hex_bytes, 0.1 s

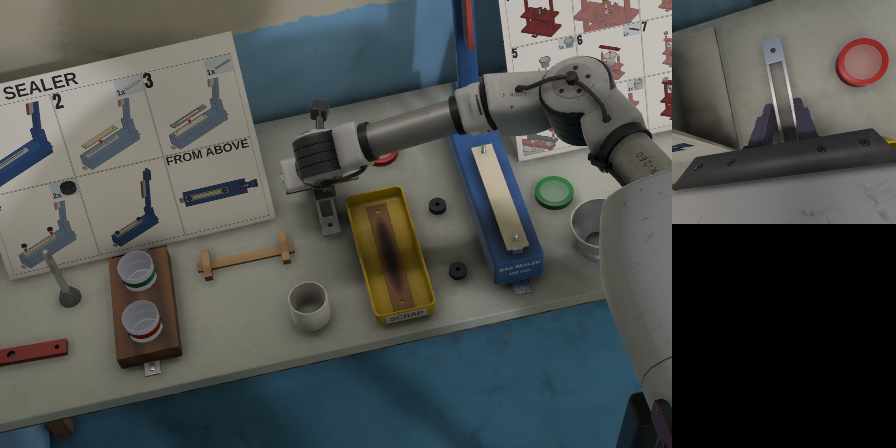R -170 1365 1104, -11 85 51, 98 0 20, 27. Camera 1384, -8 80 59, 99 10 0

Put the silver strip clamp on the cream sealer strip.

85282A758800800800FFF
